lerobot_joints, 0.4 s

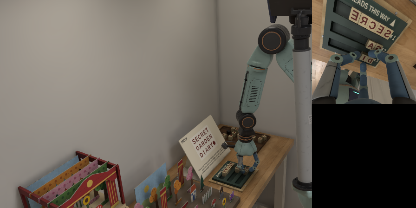R joints -38 28 136 -28 10 131, 247 213 39, 2 0 -100, 42 -91 0, 27, tips 0 -19 146, 19 9 146, -22 11 147. Torso joints 286. Base. Camera -822 1017 943, 86 -33 -39, -40 -91 -10
{"j1.pos": -38.3, "j2.pos": 28.0, "j3.pos": 136.1, "j4.pos": -28.4, "j5.pos": 10.5, "j6.pos": 131.0, "grip.pos": 19, "thumb_x.pos": 0.0, "thumb_y.pos": -18.6, "thumb_z.pos": 146.5, "index_x.pos": 19.2, "index_y.pos": 9.5, "index_z.pos": 146.5, "middle_x.pos": -22.2, "middle_y.pos": 10.5, "middle_z.pos": 146.9, "t1.pos": 286.5, "forward.pos": 0.0, "left.pos": 0.0, "turn_left.pos": 0.0}

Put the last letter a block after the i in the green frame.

{"j1.pos": -31.3, "j2.pos": 25.4, "j3.pos": 132.8, "j4.pos": -15.8, "j5.pos": 15.5, "j6.pos": 95.8, "grip.pos": 20, "thumb_x.pos": 0.0, "thumb_y.pos": -21.6, "thumb_z.pos": 146.5, "index_x.pos": 19.9, "index_y.pos": 10.9, "index_z.pos": 146.5, "middle_x.pos": -20.2, "middle_y.pos": 10.5, "middle_z.pos": 146.9, "t1.pos": 286.5, "forward.pos": 0.0, "left.pos": 0.0, "turn_left.pos": 0.0}
